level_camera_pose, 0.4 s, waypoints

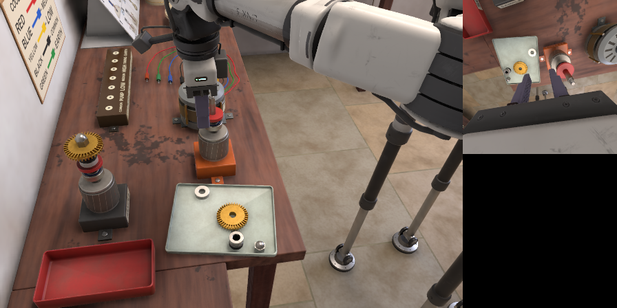R -48 415 530, 1 100 0, -14 0 99, 37. Camera 609, 1 70 72, 100 -1 0
R488604382501600500486500599037

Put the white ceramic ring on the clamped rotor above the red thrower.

R486627376501600500417501555037
